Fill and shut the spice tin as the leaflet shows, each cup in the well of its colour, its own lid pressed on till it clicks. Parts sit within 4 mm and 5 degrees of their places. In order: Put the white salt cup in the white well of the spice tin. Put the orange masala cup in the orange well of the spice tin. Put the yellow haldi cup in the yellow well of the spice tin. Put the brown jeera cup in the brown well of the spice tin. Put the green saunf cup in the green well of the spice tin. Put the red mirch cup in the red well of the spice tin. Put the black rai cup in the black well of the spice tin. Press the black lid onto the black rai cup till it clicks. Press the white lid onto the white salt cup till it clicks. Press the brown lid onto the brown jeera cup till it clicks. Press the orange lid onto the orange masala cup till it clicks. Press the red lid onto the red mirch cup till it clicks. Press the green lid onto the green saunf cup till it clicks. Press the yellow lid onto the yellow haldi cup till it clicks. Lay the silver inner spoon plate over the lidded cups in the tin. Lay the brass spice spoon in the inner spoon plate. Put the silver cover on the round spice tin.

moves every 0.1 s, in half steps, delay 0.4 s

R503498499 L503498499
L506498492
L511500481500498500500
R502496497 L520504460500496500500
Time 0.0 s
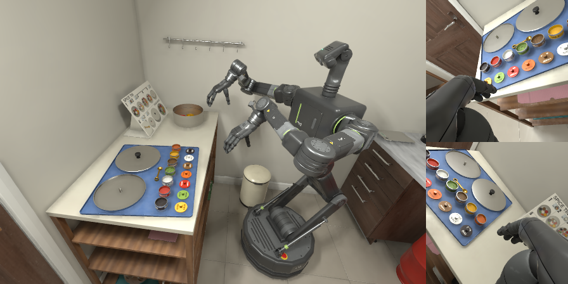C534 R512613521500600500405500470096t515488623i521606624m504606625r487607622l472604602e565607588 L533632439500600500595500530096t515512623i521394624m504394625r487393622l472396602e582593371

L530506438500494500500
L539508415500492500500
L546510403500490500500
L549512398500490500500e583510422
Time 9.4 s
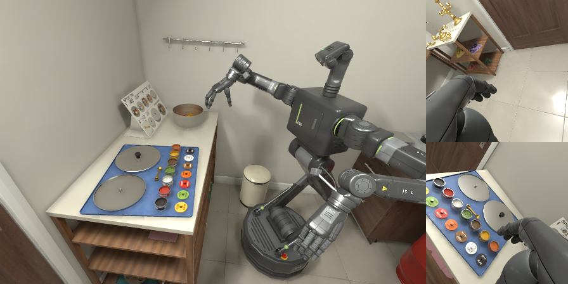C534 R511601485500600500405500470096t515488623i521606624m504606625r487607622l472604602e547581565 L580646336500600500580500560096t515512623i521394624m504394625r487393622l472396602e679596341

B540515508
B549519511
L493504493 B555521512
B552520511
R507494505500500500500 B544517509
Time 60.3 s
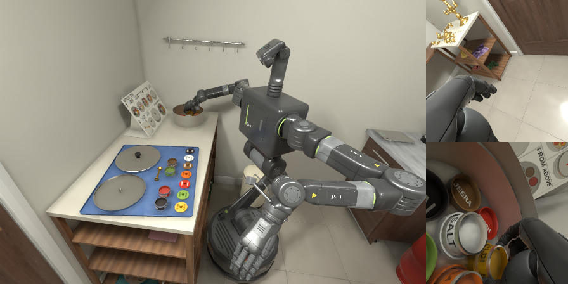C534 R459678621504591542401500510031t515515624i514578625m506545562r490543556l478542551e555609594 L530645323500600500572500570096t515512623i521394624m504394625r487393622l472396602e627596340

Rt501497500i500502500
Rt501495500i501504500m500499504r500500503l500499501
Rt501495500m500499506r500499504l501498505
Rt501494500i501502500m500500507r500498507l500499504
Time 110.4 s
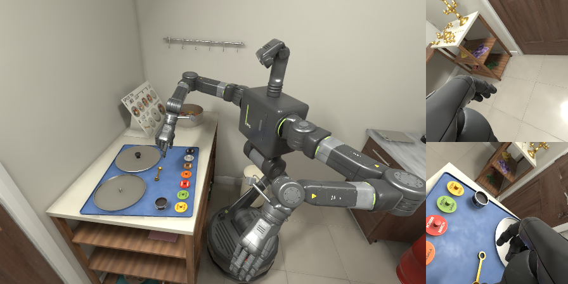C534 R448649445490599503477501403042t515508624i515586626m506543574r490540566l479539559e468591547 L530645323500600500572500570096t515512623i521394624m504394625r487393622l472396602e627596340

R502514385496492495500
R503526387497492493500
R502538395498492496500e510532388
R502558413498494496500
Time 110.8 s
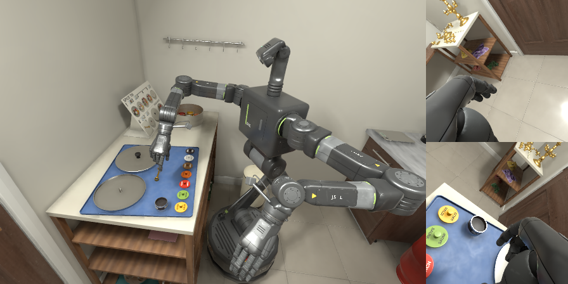C534 R449649421495600502483501402042t515508624i515586626m506543574r490540566l479539559e461590524 L530645322500600500572500570096t515512623i521394624m504394625r487393622l472396602e627595340

R500568437
R498562467498498499500
R498542489
R498520503
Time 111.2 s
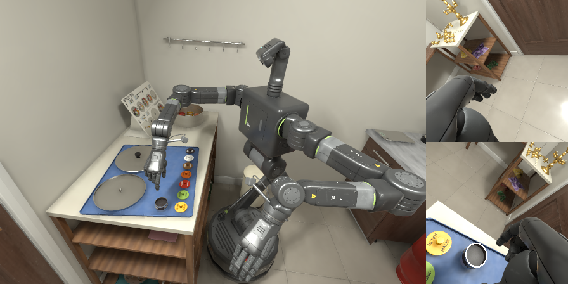C534 R450656398499600501488501401042t515508624i515586626m506543574r490540566l479539559e461596501 L530646322500600500572500570096t515512623i521394624m504394625r487393622l472396602e627595340

hold
hold
hold
hold
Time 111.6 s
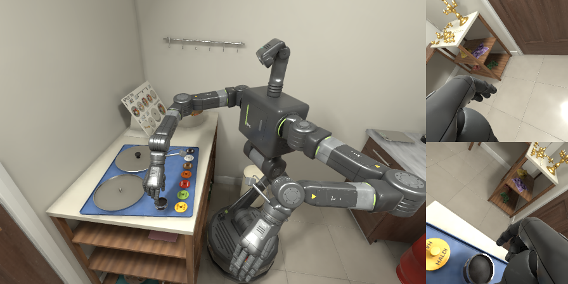C534 R450666391501600501490501401042t515508624i515586626m506543574r490540566l479539559e464604491 L530646322500600500572500570096t515512623i521394624m504394625r487393622l472396602e627595340

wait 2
R503496507
hold
R501498506
hold
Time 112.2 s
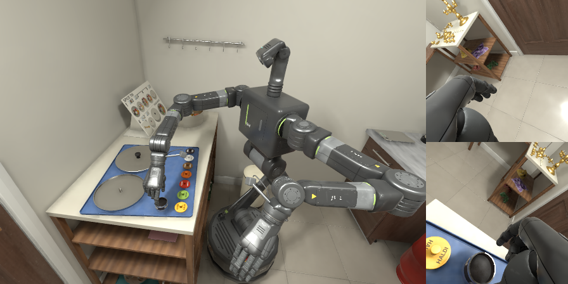C534 R450667392500600500490500401042t515508624i515586626m506543574r490540566l479539559e464605491 L530646322500600500572500570096t515512623i521394624m504394625r487393622l472396602e627595340

hold
R501508503
R502520501
R502538501
R501548503e504522491
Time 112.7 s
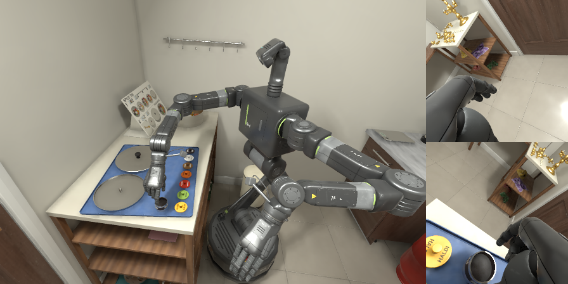C534 R450667392500600500490500401042t515508624i515586626m506543574r490540566l479539559e464605492 L530646323500600500572500570096t515512623i521394624m504394625r487393622l472396602e627595340

R501544503
R501530503
R501514503
hold
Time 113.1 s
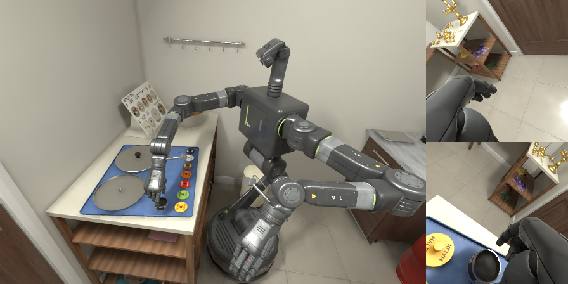C534 R450673392501600500490501401042t515508624i515586626m506543574r490540566l479539559e464607491 L530646323500600500572500570096t515512623i521394624m504394625r487393622l472396602e627595340

hold
Rt500502500i500498500
Rt500504500i500496500
Rt500504500
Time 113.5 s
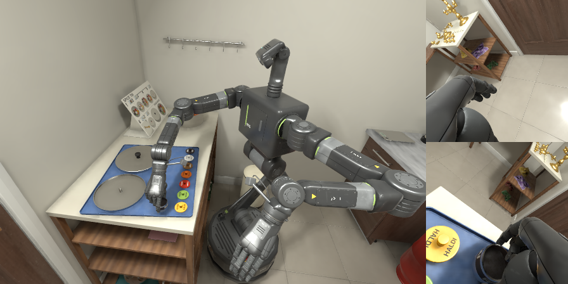C534 R450678392501600500490500401042t515508624i515586626m506543574r490540566l479539559e465611491 L530645323500600500572500570096t515512623i521394624m504394625r487393622l472396602e627596340

Rt500504500i500496500
Rt500504500i500495500
Ri500495500
Rt500503500i500495500
Rt501504500
Rt501512498i502488498m500500497r500501498l500500498
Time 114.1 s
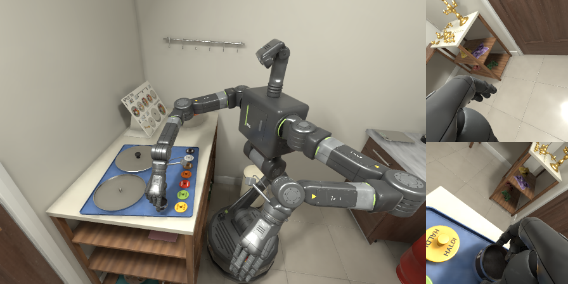C534 R450678392500600500490500401036t515512624i515582626m506543574r490540566l479539559e465611491 L530646323500600500572500570096t515512623i521394624m504394625r487393622l472396602e627596340

Rt501519497i502481496r500500497
Rt501520497i502480496m500500497l501500497
Rt501522496i502479496m500500497r500500497
Rm500500497r500500497l501501498
Rm500500497l500500498
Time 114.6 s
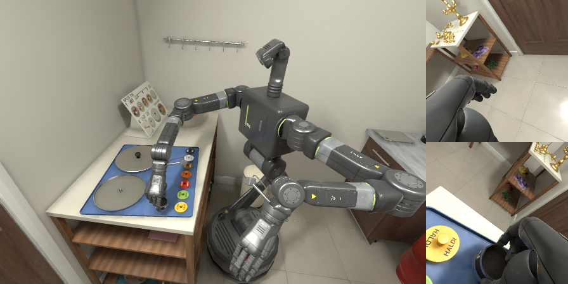C534 R450678392500600500490500401032t515514624i515578626m506543574r490540565l479540559e465611491 L530646323500600500572500570096t515512623i521394624m504394625r487393622l472396602e627596340

Rm500500497r500500497l500500498
hold
R502490501m500500497r500501497l500501498
R502478501
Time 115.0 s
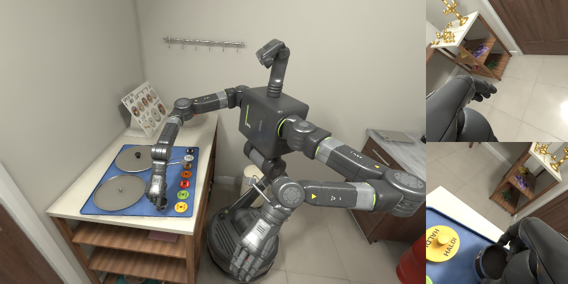C534 R450678392500600500490500401031t515514624i515577625m506543569r490540562l479540556e465611491 L530646323500600500572500570096t515512623i521394624m504394625r487393622l472396602e627596340

R501452503
R499422504m500501498r500501498l500501498
R500398514499504502500e488438524
R502386528500506500500e488428535
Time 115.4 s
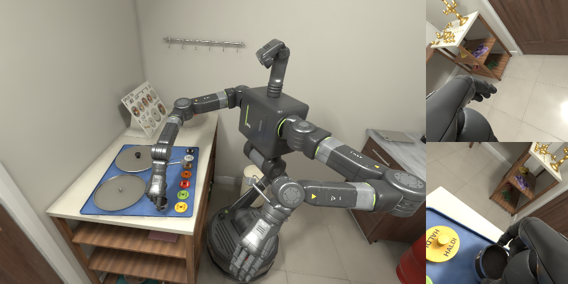C534 R450678392500600500490500401031t515515624i515577625m507543565r490540558l478540553e465611491 L530646323500600500572500570096t515512623i521394624m504394625r487393622l472396602e627596340

R502392553500512500500m500501499r500502499e487428554
R502404574500516500500e489436580
R503430597500522500500e492448596
R505456613501524498500e497460603
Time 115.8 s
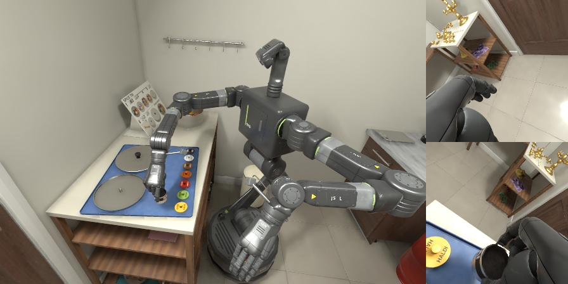C534 R450665393500600500489500401031t515515624i515577625m507544563r490541556l478542551e463603493 L530646322500600500572500570096t515512623i521394624m504394625r487393622l472396602e627596340

R505474620501528498500e505470613
R503490626501528498500e512482613
R503498626501528498500e518494615
R501500625501528498500e526498613
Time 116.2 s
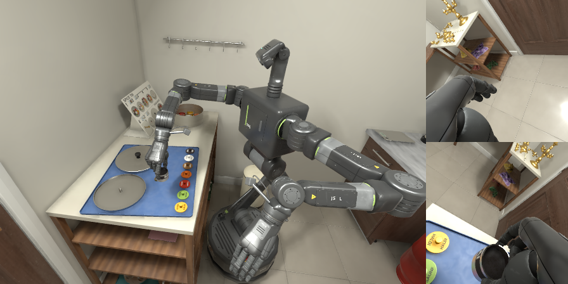C534 R451647406499600500478500402031t515515624i515577625m506545562r490543556l478542551e461591508 L530646323500600501572500570096t515512623i521394624m504394625r487393622l472396602e627596340

R503498626500528500500e535502612
R504504624501528498500e541508609
R503498626501530498500e551506609
R501500625501528498500
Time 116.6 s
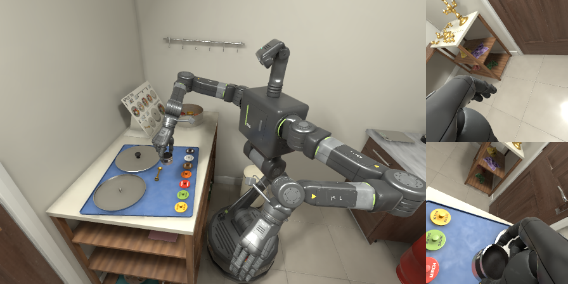C534 R451643433500600500458500409031t515515624i515577625m506545562r490543556l478542551e463587531 L530645323500600500572500570096t515512623i521394624m504394625r487393622l472396602e627596340

R501500625503528499500
R502500623501528498500
R501498625500528500500
R501500625500528500500
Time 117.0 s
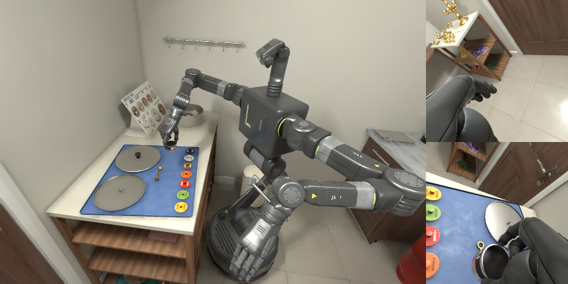C534 R452643454500600499443499418031t515515624i515577625m506545562r490543556l478542551e471587553 L530645323500600500572500570096t515512623i521394624m504394625r487393622l472396602e627596340

R502498623503528499500
R502500623503528499500
R502500620501528498500
R501500625501530498500
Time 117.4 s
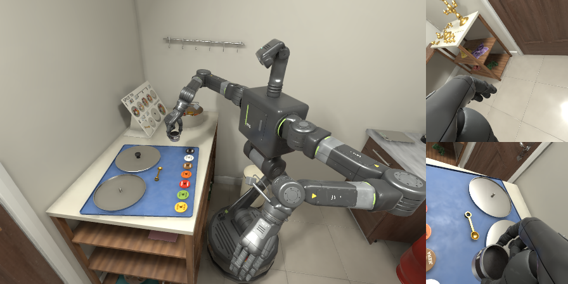C534 R453643482500600499426499432031t515515624i515577625m506545562r490543556l478542551e486592574 L530645323500600500572500570096t515512623i521394624m504394625r487393622l472396602e627596340

R502500623501528498500e610538537
R501500622501528498500
R500500619500528500500
R501500622503528499500t503521497
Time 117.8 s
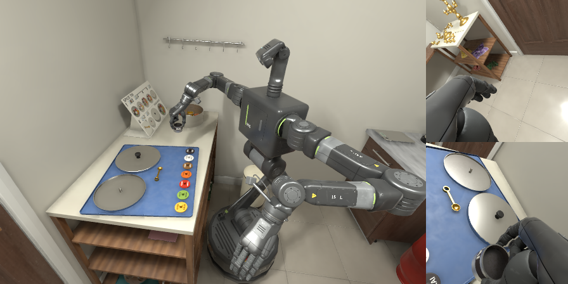C534 R453643506500600499414499448031t515515624i515577625m506545562r490543556l478542551e507598588 L530645323500600500572500570096t515512623i521394624m504394625r487393622l472396602e627596340

R501498622502528501500e589526505
R501498622501528498500e575524501
R501500622501530498500e567522498
R500500624501530498500e558516497
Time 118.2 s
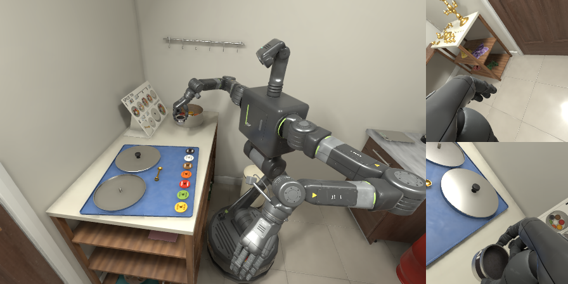C534 R454644531500600499406500466031t515515624i515577625m506545562r490543556l478542551e529605595 L530645323500600500572500570096t515512623i521394624m504394625r487393622l472396602e627596340

R501498622502530501500e552512495
R502500620502528501500e541508494
R500508616502526501500t501522496e535506495
R499522604500524500500e525506495
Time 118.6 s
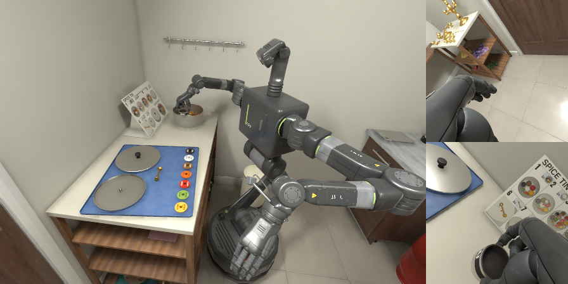C534 R455644552500600499402500482031t516515625i515577625m506545562r490543556l478542551e545610595 L530645323500600500572500570096t515512623i521394624m504394625r487393622l472396602e627596340

R500532578501520498500e515508496
R501534544
R499524516502504501500
R498512503
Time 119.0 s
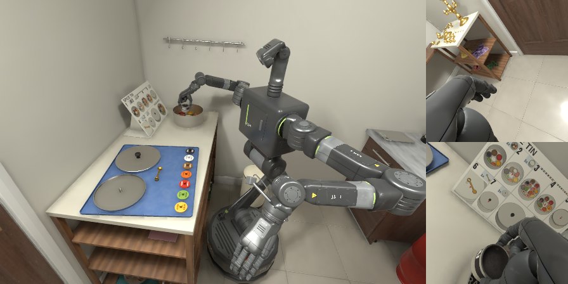C534 R455645579500600499400500504031t516515624i515577625m506545562r490543556l478542551e553612594 L530645323500600500572500570096t515512623i521394624m504394625r487393622l472396602e627596340

hold
hold
hold
hold
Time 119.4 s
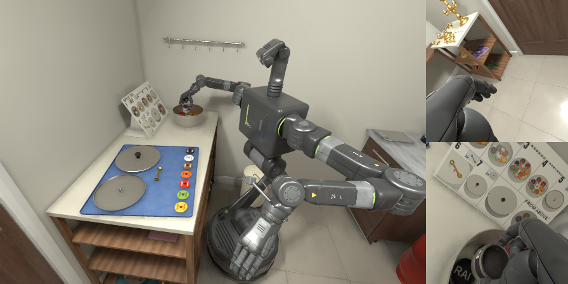C534 R455650588500600500401500511031t516515624i515577625m506545562r490543556l478542551e556613593 L530645323500600500572500570096t515512623i521394624m504394625r487393622l472396602e627596340

R498498496
R497500493
Rt500522496
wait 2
R500510500
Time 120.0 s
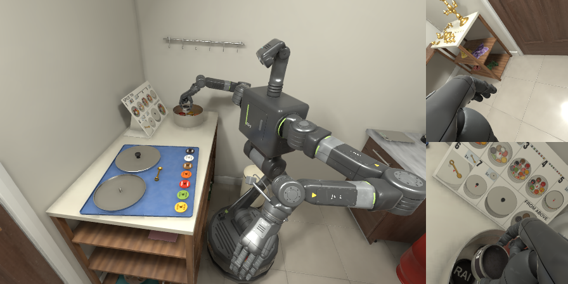C534 R455651587500600500401500511031t516515624i515577625m506545562r490543556l478542551e556613593 L530645323500600500572500570096t515512623i521394624m504394625r487393622l472396602e627596340

R499524502
R499548502
R497568501e502510497
R498582499e503518495
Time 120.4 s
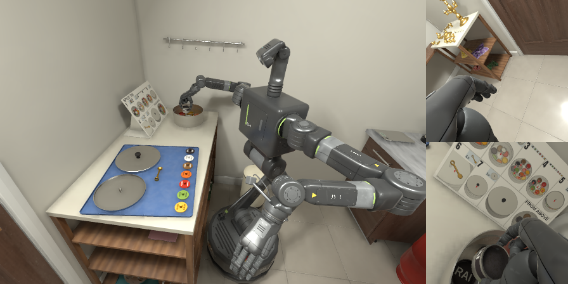C534 R455651587500600500401500511031t515515624i515577625m506545562r490543556l478542551e556613593 L530645323500600500572500570096t515512623i521394624m504394625r487393622l472396602e627596340

R498586499e501518496
R498574499e501518496
R499558497e498516496
R498538499
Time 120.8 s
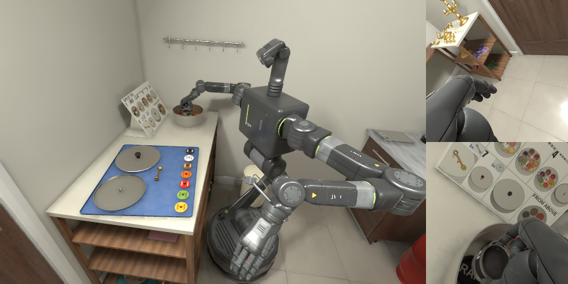C534 R455662587500600500401500511031t515515624i515577625m506545562r490543556l478542551e556614593 L530645323500600500572500570096t515512623i521394624m504394625r487393622l472396602e627596340

R500528500
R498512499
hold
R498500499501500498500
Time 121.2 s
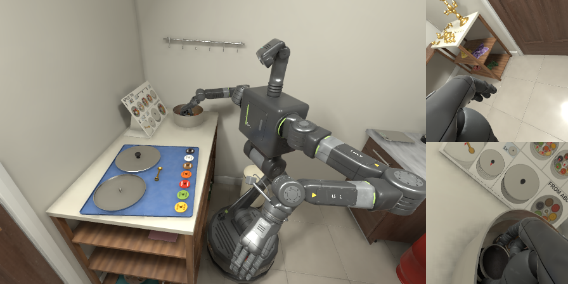C534 R455675587500600500401500511031t515515624i515577625m506545562r490543556l478542551e556618592 L530645323500600500572500570096t515512623i521394624m504394625r487393622l472396602e627596340

hold
hold
Rt502511499i501489499
Rt499500500i500500501
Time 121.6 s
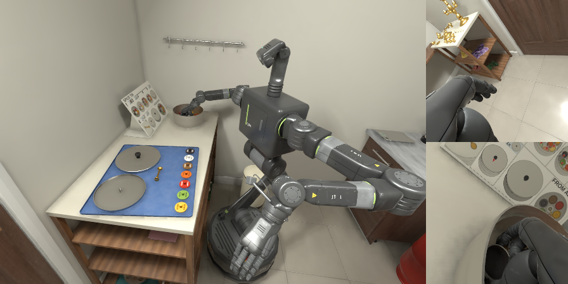C534 R455678587499600500401500511031t514515624i515577625m506545562r490543556l478542551e556618592 L530645323500600500572500570096t515512623i521394624m504394625r487393622l472396602e627596340

Rt500499500i500501500
Rt500498500i500501500
Rt500498500i500501499
R498500499t500497500i500502500
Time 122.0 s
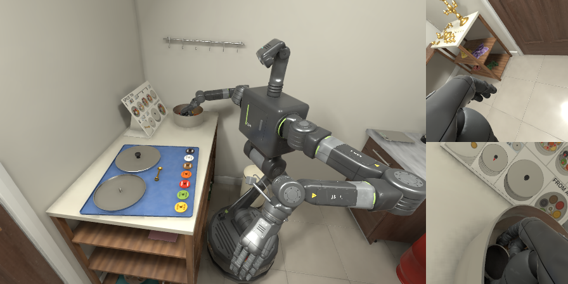C534 R455678587500600500401500511032t514514624i515578626m506545562r490543556l478542551e555618592 L530645323500600500572500570096t515512623i521394624m504394625r487393622l472396602e627596340

Rt500496500i500505500m500499504r500498504l500499503
Rt501498500i500503500m500498507r500499503
Rm500499508r500498507l501498506
Rm500500506r500500504
Rm500500505r500499503l500500503
Rr500500502l500500502
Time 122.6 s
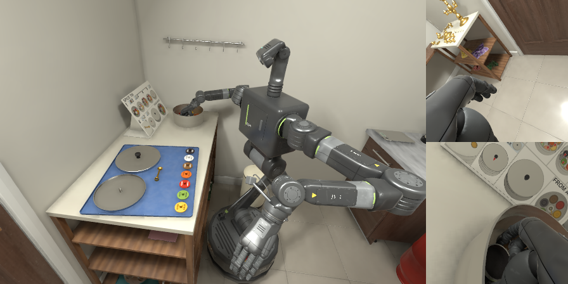C534 R455679587500600500401500511038t514510624i515582626m506545563r490542556l478541551e556618592 L530645323500600500572500570096t515512623i521394624m504394625r487393622l472396602e627596340

hold
Rr500500502
Rr500500502l500500501
R498498499
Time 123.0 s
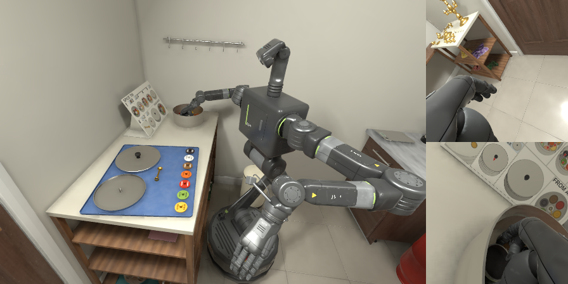C534 R455678587500600500401500511039t515509624i515583625m506544572r490541562l479540557e556618592 L530645323500600500572500570096t515512623i521394624m504394625r487393622l472396602e627596340

R498490499
R498476499
R498452499
R499430497e506488502
R499410497e503486502
R498400499e501486503
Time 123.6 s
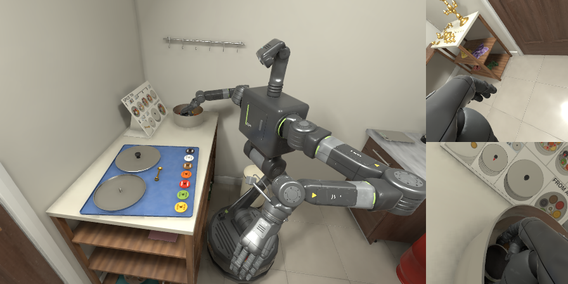C534 R455678587500600500401500511039t515509624i515583625m506543574r490541566l478539559e556618592 L530645323500600500572500570096t515512623i521394624m504394625r487393622l472396602e627596340

R498402499e497480505
R498414499e492484504
R498440499
R498462499
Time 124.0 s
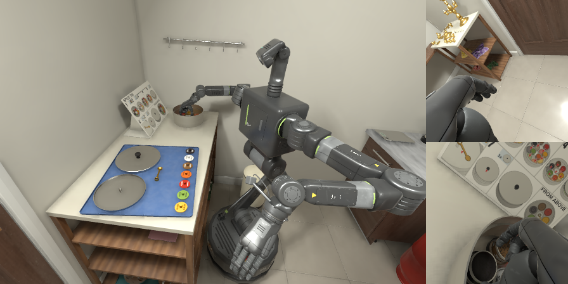C534 R455668587500600500401500511039t515509624i515583625m506543574r490541566l478539559e557616593 L530645323500600500572500570096t515512623i521394624m504394625r487393622l472396602e627596340

R498482499
hold
hold
hold
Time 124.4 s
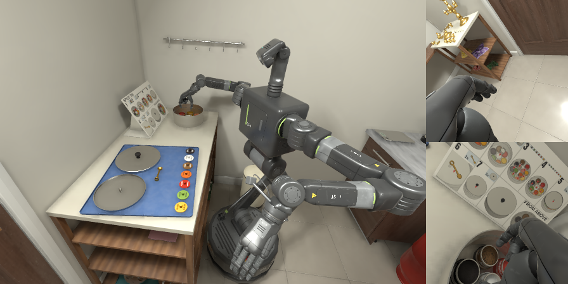C534 R455649587500600500401500511039t515509624i515583625m506543574r490541566l478539559e555612594 L530645323500600500572500570096t515512623i521394624m504394625r487393622l472396602e627596340

hold
Ri500501500
Rt500498500i501504500m499500504
Rt500491501i503508501m499503521
Rt500485500i505516500m498523542
Rt500485499i506515499m500555544
Rt500487498i506510499m501552528
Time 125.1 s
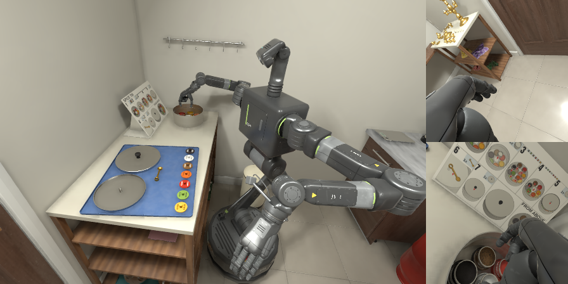C534 R455647587500600500401500511039t515509624i515583625m506543574r490541566l478539559e555612594 L530645323500600500572500570096t515512623i521394624m504394625r487393622l472396602e627596340

Ri504506499m502537508
Ri502503499m501517500
hold
R498498496t500502501i500497501m500497500
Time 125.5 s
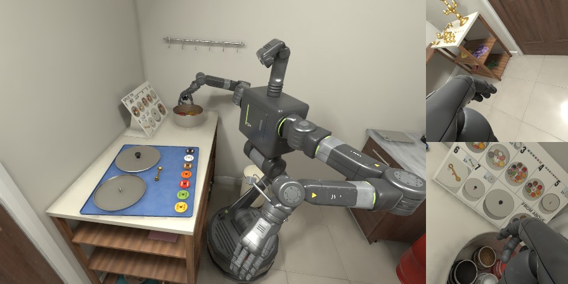C534 R455647587500600500401500511072t515496625i520599626m504566618r490541566l478539559e555612594 L530645323500600500572500570096t515512623i521394624m504394625r487393622l472396602e627596340

R500498486500496500500t500508501i500493500m500489499
R504500473500488500500t500511502i500491500m500489500
R508502450500478500500t500513501i500491499m500489500
R511502428500470500500i500491499m500488500e504506498
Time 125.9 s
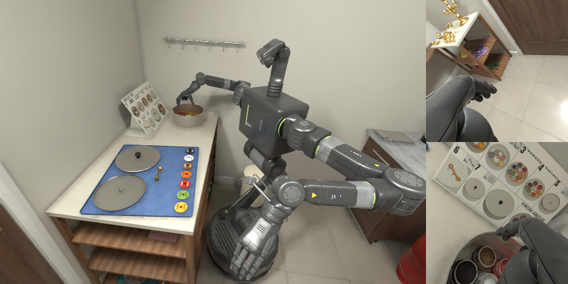C534 R455647587500600500401500511096t515488623i524603625m506605626r490541566l478539559e555612594 L530645323500600500572500570096t515512623i521394624m504394625r487393622l472396602e627596340

R514500413500464500500i500489500m500488500e501506498
R516500407500460500500t500504498i500488500m500488500e498506499
R514502405500460500500t500508499i500488500m500488500e494502501
R513502407498460499500t500511500i500488500m500488500e484502501
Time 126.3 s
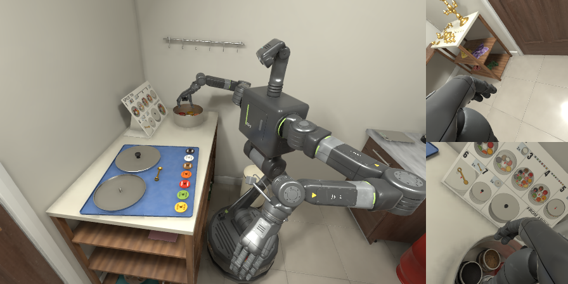C534 R456647582500600500400500503079t515499626i523592626m506593625r490541566l478539559e556612594 L530645323500600500572500570096t515512623i521394624m504394625r487393622l472396602e627596340

R513502407498460499500t500512500i500493500m500495500e479498502
R515502408498460499500t500511500i500495500m500495500e478494504
R515502408500462500500t500511500i500497500e471492504
R516502407500462500500t500501500i500497500m500497500l501500500e468494504
